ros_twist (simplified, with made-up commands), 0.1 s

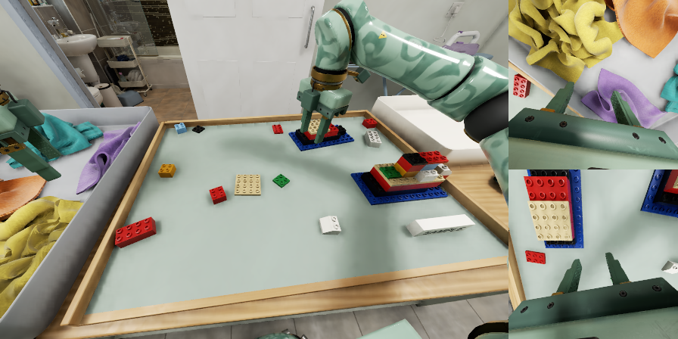R 550 -261 96, 1 -1 -100, -97 -25 -1, 45. L 559 316 116, 0 0 -100, 91 41 0, 69. Base. Head -14 46. Camera 219 -20 352, 67 -17 -72, -25 -97 0

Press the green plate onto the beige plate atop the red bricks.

right_twist: {linear: {x: -0.155, y: 0.230, z: -0.025}, angular: {x: 0.01, y: -0.01, z: 0.46}}
right_gripper: {position: 0.034}
left_twist: {linear: {x: 0.000, y: 0.000, z: 0.000}, angular: {x: 0.00, y: 0.00, z: 0.00}}
left_gripper: {position: 0.069}
cmd_vel: {linear: {x: 0.000, y: 0.000}, angular: {z: 0.00}}
head: {pan: 0.00, tilt: 0.00}
